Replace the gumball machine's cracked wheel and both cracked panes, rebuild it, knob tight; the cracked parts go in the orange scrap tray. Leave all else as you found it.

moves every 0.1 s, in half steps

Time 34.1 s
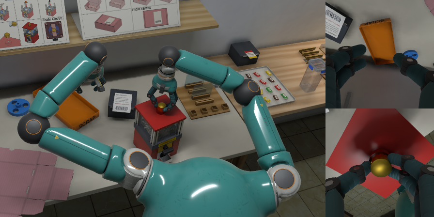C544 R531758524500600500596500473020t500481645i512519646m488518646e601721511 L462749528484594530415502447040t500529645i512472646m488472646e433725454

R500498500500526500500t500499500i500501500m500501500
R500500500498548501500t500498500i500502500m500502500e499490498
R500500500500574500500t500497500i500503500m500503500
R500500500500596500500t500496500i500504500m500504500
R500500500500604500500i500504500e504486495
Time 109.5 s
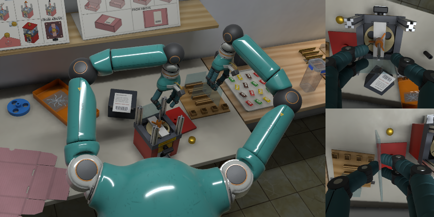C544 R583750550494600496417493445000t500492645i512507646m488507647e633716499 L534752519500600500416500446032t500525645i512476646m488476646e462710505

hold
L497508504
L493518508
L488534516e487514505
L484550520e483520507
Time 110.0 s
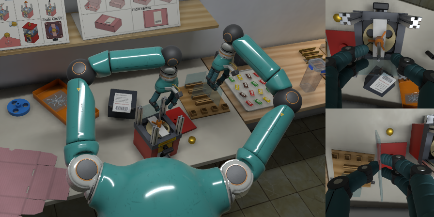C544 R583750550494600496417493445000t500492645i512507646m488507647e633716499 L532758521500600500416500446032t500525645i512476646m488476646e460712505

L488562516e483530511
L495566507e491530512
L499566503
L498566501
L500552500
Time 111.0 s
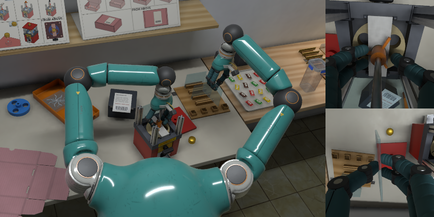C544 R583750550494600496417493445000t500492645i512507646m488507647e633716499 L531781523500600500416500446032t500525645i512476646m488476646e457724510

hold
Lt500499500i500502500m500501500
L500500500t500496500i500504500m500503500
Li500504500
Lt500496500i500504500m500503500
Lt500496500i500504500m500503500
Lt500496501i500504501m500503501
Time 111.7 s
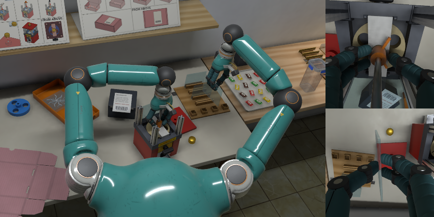C544 R583750550494600496417493445000t500492645i512507646m488507647e633716499 L531781523500600500416500446023t500520645i512481646m488479646e457724510

Lt500496501i500504501m500503501
Lt500496500i500505500m500504500
Lt500495500i500506500m500505500
Lt500499500i500501499m500505500
Lm500505500
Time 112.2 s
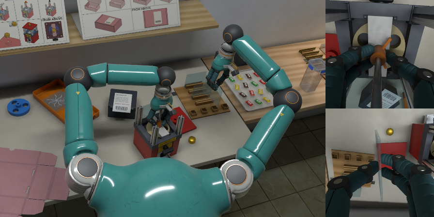C544 R583750550494600496417493445000t500492645i512507646m488507647e633716499 L531781523500600500416500446015t500516646i512484648m488484647e457724510

Lt500500499m500505500
Lt500497499i500503499m500501500
Lt500493498i500506499m500502499
Lt500489497i500508498m500504498
Lm500505498
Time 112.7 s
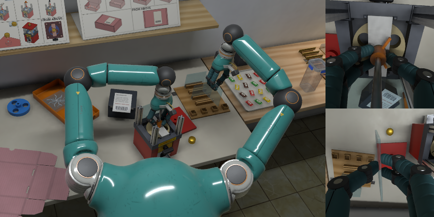C544 R583750550494600496417493445000t500492645i512507646m488507647e633716499 L531781523500600500416500446013t500516646i512484647m488486647e457724510

Li500508497m500506498
Rt500515493m500487494 Li500509497
hold
hold
L500492500t500491496m500506498
L500484500
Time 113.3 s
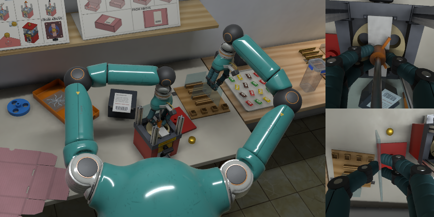C544 R583750550494600496417493445000t500492645i512507646m488507646e633716499 L531780523500600500416500446012t500515646i512484647m488487647e457724510

L500474500t500490496i500510497
L500468500
L500454500e504472491
L500442500e505466488
L502434499e507466487
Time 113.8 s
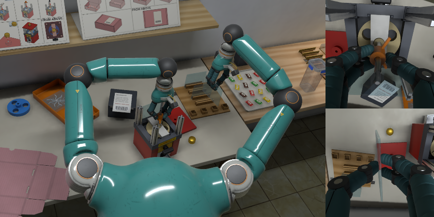C544 R583750550494600496417493445000t500492645i512507646m488507646e633716499 L531769523500600500416500446012t500515646i512484647m488487647e457718508

L500434500
L500432500
L499434498
L483446489
L460460477
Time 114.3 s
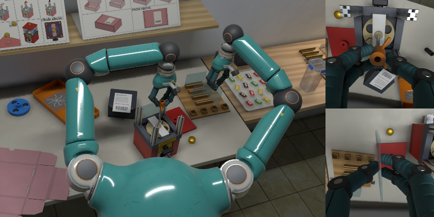C544 R584750550494600496417493445000t500492645i512507646m488507646e633716499 L529752522500600500416500446012t500515646i512484647m488487647e458711504

L434486464
L417510454e414502472
L415534454i500511496m500506497e407512469
L419552458t500489496m500507497
L433568466
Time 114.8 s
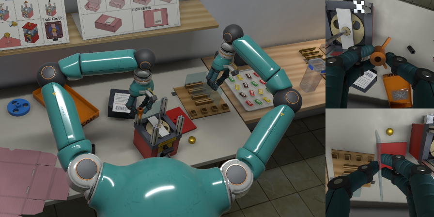C544 R583750550494600496417493445000t500492645i512507646m488507646e633716499 L509756511500600501416501446012t500515646i512484647m488487646e436713497

L444584474
L458594482
L471600489e464542493
L478604494e474544498
L484604495e481546504
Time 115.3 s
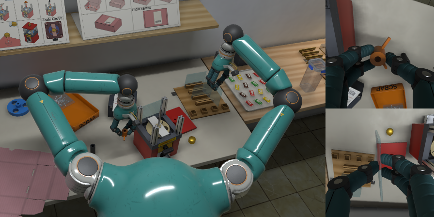C544 R583750550494600496417493445000t500492645i512507646m488507646e633716499 L498782506500600500416500446012t500515646i512484647m488487646e423725494

L486604496e488550507
L487604498e490552508
L490598499e493550508
L493586499e496544509
Re502502499 L495568498e499534507
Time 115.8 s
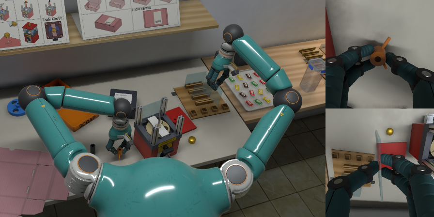C544 R583750550494600496417493445000t500492645i512507646m488507646e633716499 L495809505500600500416500446012t500515646i512484647m488487646e421738496

L497548499
L501530502
L500520500
L500510500i500512495
hold
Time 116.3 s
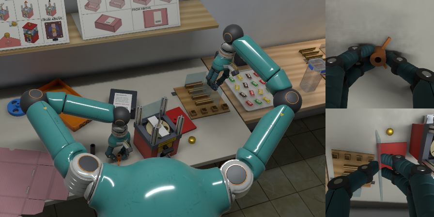C544 R583750550494600496417493445000t500492645i512507646m488507646e633716499 L495817505501600500416501446011t500515646i512484647m488488646e421743497

hold
L500506500t500493498i500507498m500504499
Lt500499500i500501500m500501500
Lt500501500i500499500m500499500
Lt500503500i500497500m500497500
Lt500504500i500496500m500496500
Lt500507500i500494500m500493500
Lt500509499i500490500m500489500
L500496500t500506499i500492500m500492500
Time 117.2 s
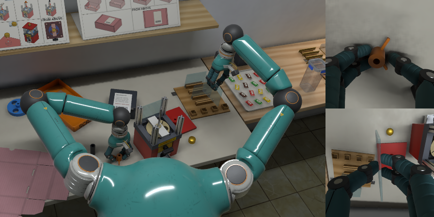C544 R583750550494600496417493445000t500492645i512507646m488507646e633716499 L495818505501600500416501446025t500522646i512478647m488481646e421743497

L500486500t500509500i500492500m500490501
L500470500t500506500
L500450500i500498500
L501432497m500498500
L504412495
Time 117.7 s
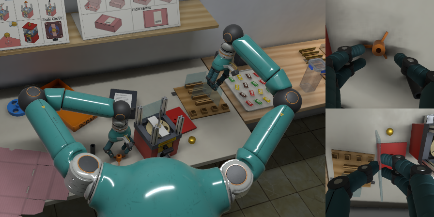C544 R583750550494600496417493445000t500492645i512507646m488507646e633716499 L495810505501600500416501446042t500530645i512471647m488471647e421738496

L508400493501500502500e506442490
L510396494e511442491
L516398496501500502500e515446494
L520400498
L529402502501500502500
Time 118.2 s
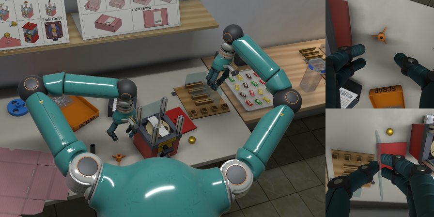C544 R583750550494600496417493445000t500492645i512507646m488507646e633716499 L498780504499600502416500446042t500531645i512471647m488471647e424723494

L539406508
L551412513501500502500
L562424521e568454519
L575436527503500501500
L584452531
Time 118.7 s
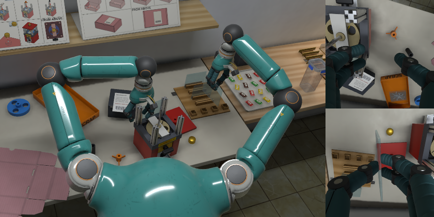C544 R583750550494600496417493445000t500492645i512507646m488507646e633716499 L513757508498600503416500446042t500531645i512471647m488471647e441711498

L587468536503500501500
L582484537
L572494531503500501500
L548498521
L527498512
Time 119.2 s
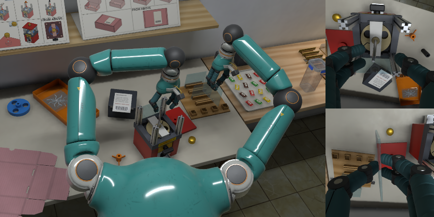C544 R583750550494600496417493445000t500492645i512507646m488507646e633716499 L532752516497600504416499446042t500531645i512471647m488471647e462709504

L510500506
hold
hold
L500500500
L500504500
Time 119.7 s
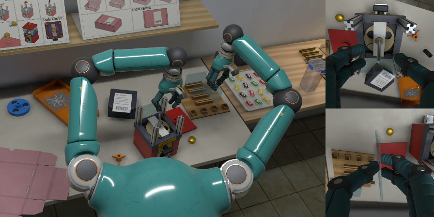C544 R583750550494600496417493445000t500492645i512507646m488507646e633716499 L535752517497600504416500446042t500531645i512471647m488471647e463709504

L498516501
L497534504e493510504
L497556504e490518508
L497570504
L499574503
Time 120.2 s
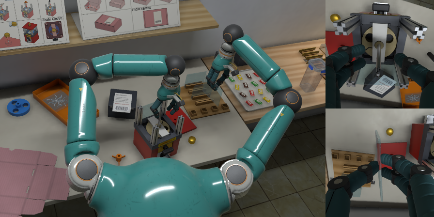C544 R583750550494600496417493445000t500492645i512507646m488507646e633716499 L534764518497600504416500446042t500531645i512471647m488471647e462713506

L500574500
L500574500
L500568500
L500556500e500524509
L500540500e500512504
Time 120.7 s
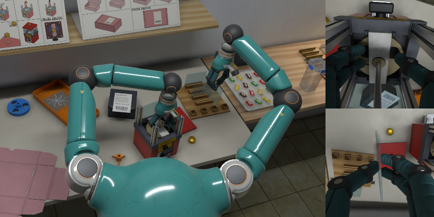C544 R583750550494600496417493445000t500492645i512507646m488507646e633716499 L534781518497600504416500446042t500531645i512471647m488471647e461722510

L500528500
L500518500
hold
hold
Lt500495500i500504500m500505500
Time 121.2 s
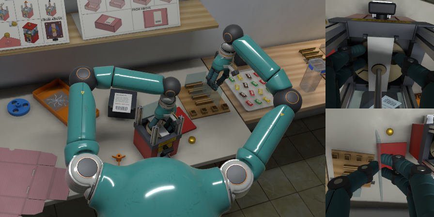C544 R583750549494600496417493445000t500492645i512507646m488507646e633716499 L534786518498600505416501446042t500531645i512471646m488471647e461724510

hold
Lm500505500
Lt500495500i500504500m500505500
Lt500496500i500504501m500505500
Lt500501500m500501500
Lt500501500
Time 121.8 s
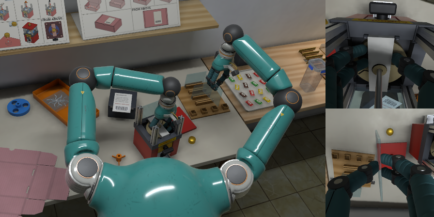C544 R583750549494600496417493445000t500492645i512507646m488507646e633716499 L535786518498600505416501446033t500525646i512474646m488476647e461724510

Li500505500
hold
hold
Li500505500
hold
hold
Lt500497499i500501500m500503499
Lt500491498i500506499m500507498
Lt500485495i500510497m500512496
Lt500484495i500513497m500513496
Lm500514496
Li500512497
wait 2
L496496500
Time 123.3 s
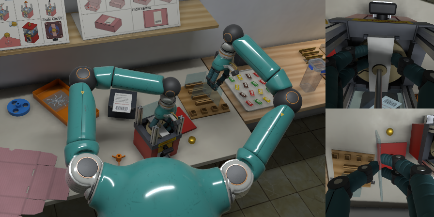C544 R583750550494600496417493445000t500492645i512507646m488507646e633716499 L534786518498600505416501446029t500524645i512477646m488478646e461724510

L497486499
L498474501
L498464501
L500450500
L500438500
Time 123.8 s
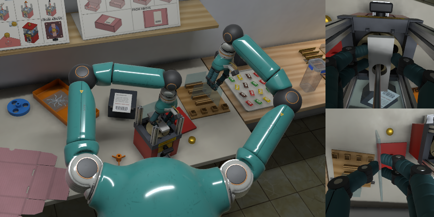C544 R583750550494600496417493445000t500492645i512507646m488507646e633716499 L534776518498600504416500446029t500524645i512477646m488478646e461720509

L500432500
L499434498
L502432499e507464484
L500434500e506464483
L495434498
